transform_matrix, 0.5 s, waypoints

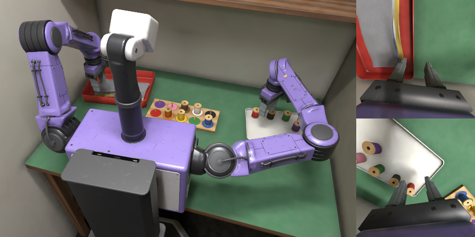R 477 -431 908, 0 0 -100, -75 66 0, 48. L 468 314 927, 0 -1 -100, -99 12 0, 48. Base. Camera -422 -210 1699, 69 12 -71, 19 -98 2
right matrix: -0.658 -0.753 -0.001 0.477 -0.753 0.658 0.003 -0.431 -0.001 0.003 -1.000 0.908; gripper: 0.048
left matrix: -0.116 -0.993 0.001 0.468 -0.993 0.116 -0.006 0.314 0.006 -0.001 -1.000 0.927; gripper: 0.048
base: 0.000 0.000 0.000

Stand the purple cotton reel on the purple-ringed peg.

right matrix: -0.816 -0.577 0.000 0.490 -0.577 0.816 -0.002 -0.580 0.001 -0.002 -1.000 0.873
left matrix: -0.116 -0.993 0.000 0.468 -0.993 0.116 -0.005 0.314 0.005 -0.001 -1.000 0.927
